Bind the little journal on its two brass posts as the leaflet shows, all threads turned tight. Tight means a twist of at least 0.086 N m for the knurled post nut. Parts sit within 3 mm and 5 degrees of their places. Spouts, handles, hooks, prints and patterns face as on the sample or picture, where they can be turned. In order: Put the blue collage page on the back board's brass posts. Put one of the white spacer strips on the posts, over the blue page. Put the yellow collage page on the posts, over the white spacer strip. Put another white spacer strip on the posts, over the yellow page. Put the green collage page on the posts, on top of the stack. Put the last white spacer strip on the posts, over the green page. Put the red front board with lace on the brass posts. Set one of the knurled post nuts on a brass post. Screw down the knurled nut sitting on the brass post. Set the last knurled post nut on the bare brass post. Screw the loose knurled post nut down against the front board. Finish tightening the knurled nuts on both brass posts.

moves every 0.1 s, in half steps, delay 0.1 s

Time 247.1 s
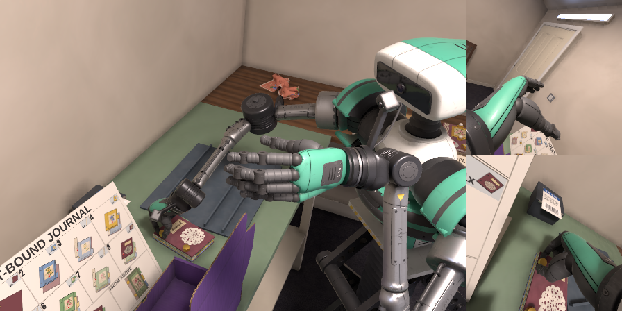C534 R460731492500600500425500566007t516530624i516560625m506545563r490543556l478542551e528655542 L511589391411511545546523586096t515512623i521394624m504394625r487393622l472396602e582669363

R506492499500454500500t500498500i500502500
R507498501500426500500t499496500i499506500m500500502r500499501l500499501
R506500503500404500500t499496500i499507500r500499502l500500503e531478574
R505500504500394500500m500499507r500498506l500499503
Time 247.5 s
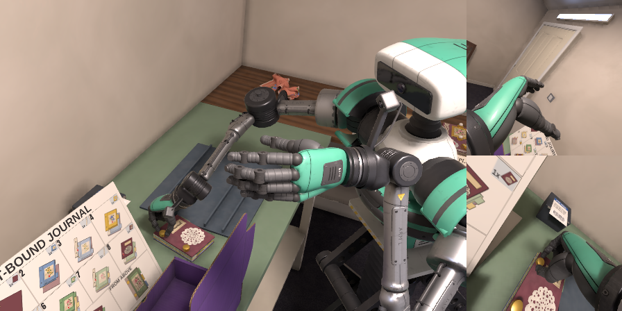C534 R462730492500600500408500539011t516528624i516563625m506545563r490543556l478541551e531653550 L511589391411511545546523586096t515512623i521394624m504394625r487393622l472396602e582669363

R504498503500394500500m500499504r500499504l501497504
R501498502498408501500i500501500m500499507r500497504l501498505e517472534
R498498501498422501500t500499500m500500505r500498503l500500503
R498496501498430501500m500500505r500499503l500501503
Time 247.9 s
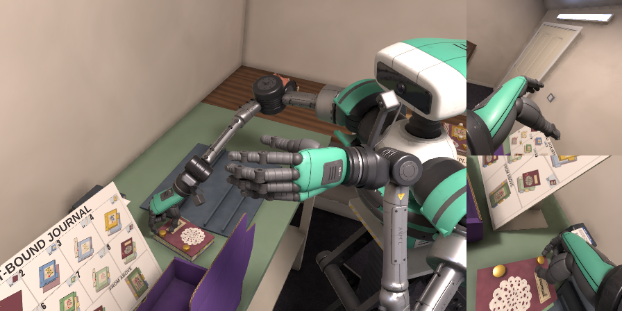C534 R463730493501600501405501468015t515526624i515568625m506543569r490540561l478539556e536649561 L511589391411511545546523586096t515512623i521394624m504394625r487393622l472396602e582669363

R498498501498436501500
R496498502498440501500
R498498501500440500500r500501501
R500498500501436502500r500501501e497540486
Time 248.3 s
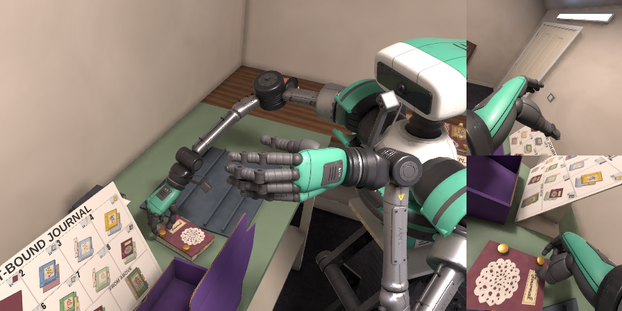C534 R462730493500600501430501429016t515525624i515569625m506543574r490539564l478540559e536647562 L511589391411511545546523586096t515512623i521394624m504394625r487393622l472396602e582669363

R499498498501424502500r500501501l501499501e495556473
R499502498498414501500r500500501
R500506496497420499500
R501508493498436501500
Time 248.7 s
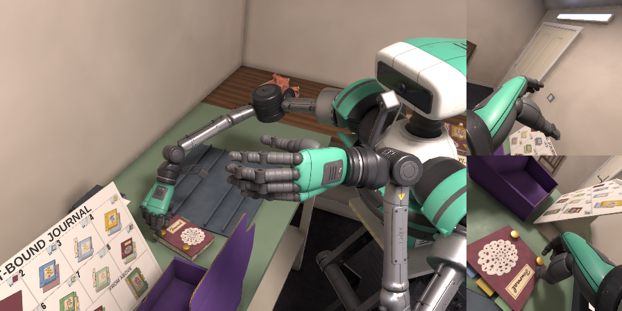C534 R462730493500600501474501403016t515525624i515569625m506543574r490540566l479539560e534656556 L511589391411511544546523586096t515512623i521394624m504394625r487393622l472396602e582669363

R502508495501460502500
hold
hold
hold
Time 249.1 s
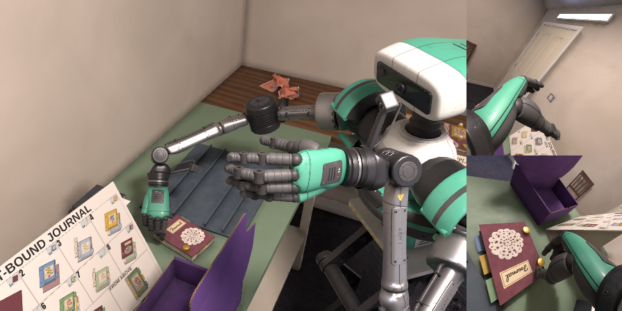C534 R462731492500600500505500400016t515525624i515569625m506543574r490540566l479539560e531659547 L511589391411511545546523586096t515512623i521394624m504394625r487393622l472396602e582669363

R499498503i500499500
R500500504t500504500i500496500
hold
Ri500496500
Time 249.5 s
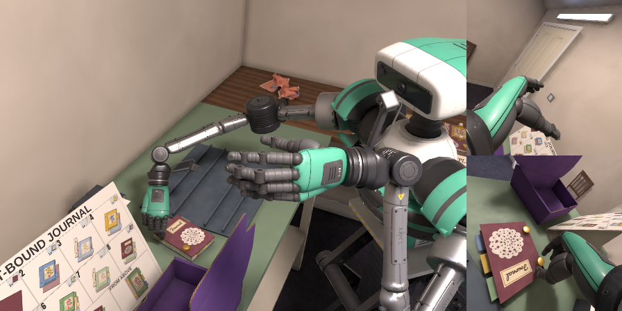C534 R462731492499600500505500400015t515526624i515568625m506543574r490540566l479539560e531659547 L511589391411511545546523586096t515512623i521394624m504394625r487393622l472396602e582669363

R500498500500502500500t499503500i500495500
Rt499503500
R500500500500504500500i500495500
R501502502500510500500t500503501i500500499
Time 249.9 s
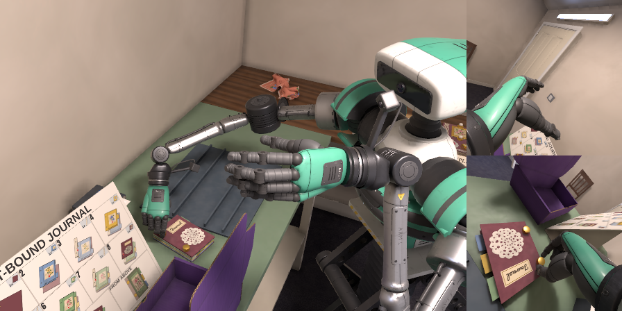C534 R462731493500600500504500400008t515530624i515563626m507543574r490540566l479539560e531659548 L511589391411511545546523586096t515512623i521394624m504394625r487393622l472396602e582669363

R501504502500526500500t501503499i501495498l500500499
R500506504500544500500t501508498i501491497m500500497r500501498l500500498
R500504504500562500500t501511496i502486496r500500497l501500497
R501504506502576499500m500500497e523472553
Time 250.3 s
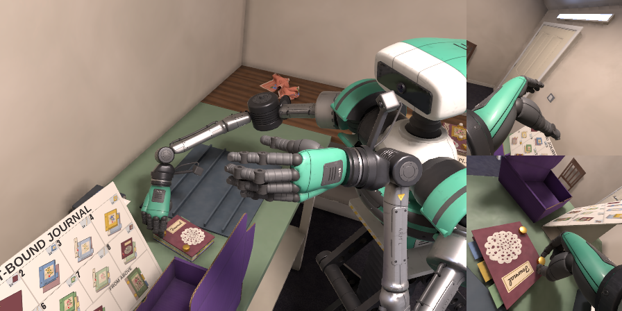C534 R462731493500600500487500401006t515531624i515562625m507543574r490540565l479539559e533659553 L511589391411511545546523586096t515512623i521394624m504394625r487393622l472396602e582669363

R503502505500578500500m500500497r500500497l501500497
R504502503500572500500i502487496m500500497r500500497
R503504501499568498500m500500497l500500497
R504504500499566498500t502509497m500500497r499500497e507500510
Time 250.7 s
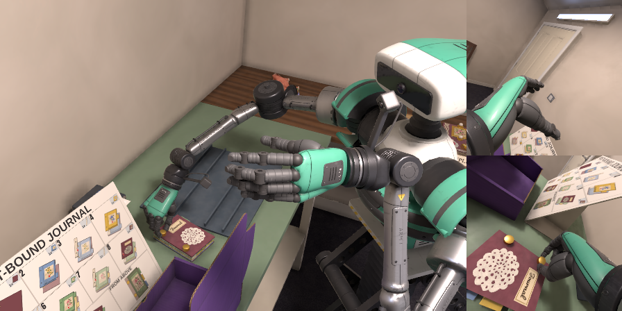C534 R462732493500600501439501421005t514532623i515562625m507544569r491540562l480539556e537653561 L511589391411511545546523586096t515512623i521394624m504394625r487393622l472396602e582669363

R504504498500570500500e512528505
R504504498500576500500m500500497r500501497l500501498e510544497
R502504499500586500500
R499504498502598499500t503510497m500500497r500501498
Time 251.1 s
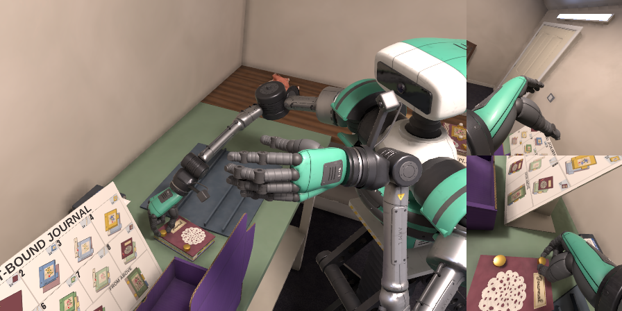C534 R462732492501600500409500460006t514532623i515561625m507544566r490540559l479539553e539656563 L511589391411511545546523586096t515512623i521394624m504394625r487393622l472396602e582669363

R498504496502606499500
R498504496502608499500m500501498r499501499l500501499
R496502497502598499500
R495502498502578499500e475516430
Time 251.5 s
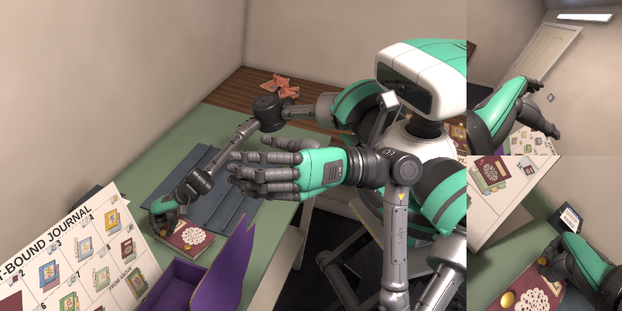C534 R462732492500600499405501530006t514531623i516560625m507544563r490541557l479540552e535663553 L511589391411511545546523586096t515512623i521394624m504394625r487393622l472396602e582669363

R496504500502552499500t504512497i502490497r500502499l500501499
R498502501502526499500
hold
hold
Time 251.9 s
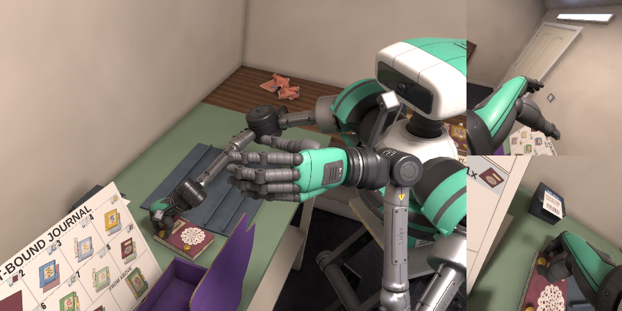C534 R461731492500600499424501565007t514530624i516560625m507545563r490543556l478541551e532666543 L511589391411511545546523586096t515512623i521394624m504394625r487393622l472396602e582669363

hold
Rt502507499i500495499
R500500500502498499500t500501500i500499500
R500494500502494499500t500499500i500501500
R500488500500488500500t500499500i500501500
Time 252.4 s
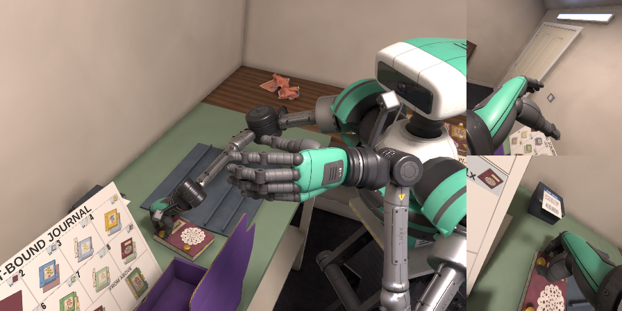C534 R461731492500600500424500564008t514529624i516560625m507545563r490543556l478542551e532666543 L511589391411511545546523586096t515512623i521394624m504394625r487393622l472396602e582669363

R502490499500474500500t500498500i500502500
R505494497500454500500t500497500i500502500
R508498498500428500500t501498500i500505500m500500502r500499502l500499501
R507498501500406500500m500499506e528472571
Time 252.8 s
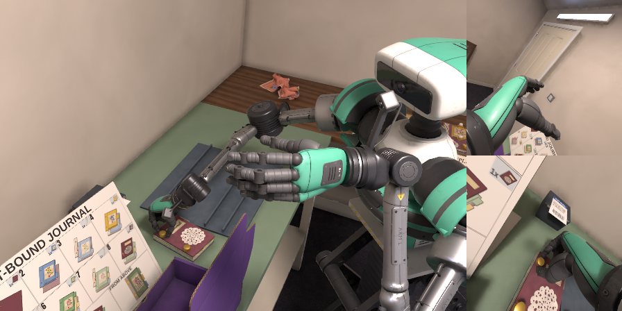C534 R462730491500600500410500544012t514527624i516563625m507545563r490543556l478542551e533664548 L511589391411511545546523586096t515512623i521394624m504394625r487393622l472396602e582669363

R506500503501396502500l500499501
R503498505501396502500i499502500m500499506r500497504l501499505
R502500504500406500500m499500505r500498506l501499504e515468537
R499498503497416499500m499500502
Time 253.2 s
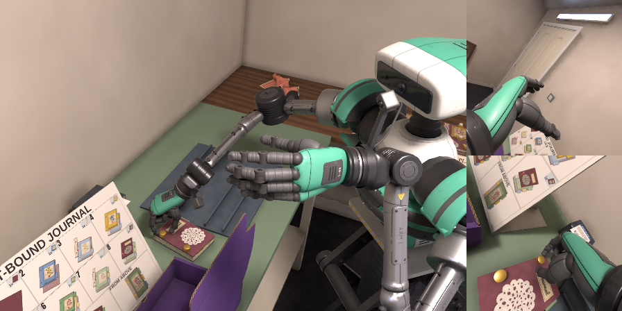C534 R463730492500600501404500473014t515526624i516567625m507543570r490540560l478540554e539659561 L511589391411511545546523586096t515512623i521394624m504394625r487393622l472396602e582669363

R497498504497422499500m500500502r500501503l500500502
R497498504498426501500m500500502r500500502
R497498504498428501500t500499500r500500502l500500502
R498498501498428501500
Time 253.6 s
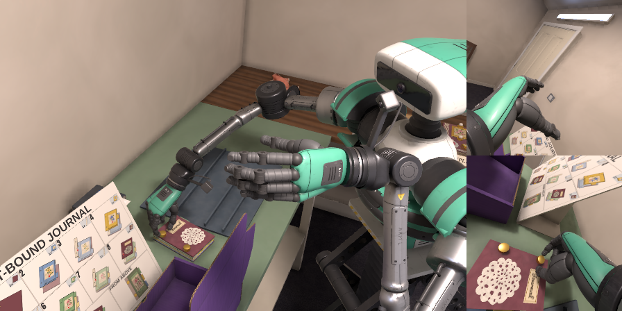C534 R463730493500600501427501431014t515526624i515568625m506543572r490540564l478540557e539655563 L511589391411511545546523586096t515512623i521394624m504394625r487393622l472396602e582669363

R497498499498422501500m500500501r500500501l500500502
R498498496498416501500r500500501
R499502494498422501500
R502508495499436503500l501500501
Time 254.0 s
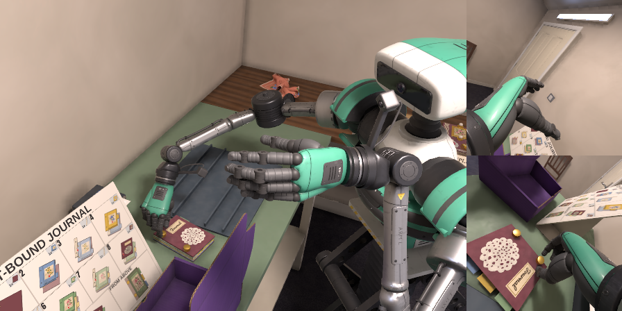C534 R462730493500600499481499402015t515526624i515568625m506543573r490540566l478540559e536659557 L511589391411511544546523586096t515512623i521394624m504394625r487393622l472396602e582669363

R501508497501460502500
R501502497500482500500
hold
hold
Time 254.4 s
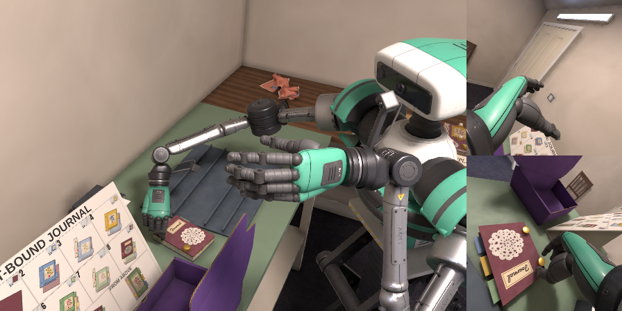C534 R462731492500600499505499400015t515526624i515568625m506543574r490540566l479539560e532662547 L511589391411511545546523586096t515512623i521394624m504394625r487393622l472396602e582669363

R498500501
Rt500504500i500496500
hold
R500500500501502502500i500496500
Rt500503500i500495500
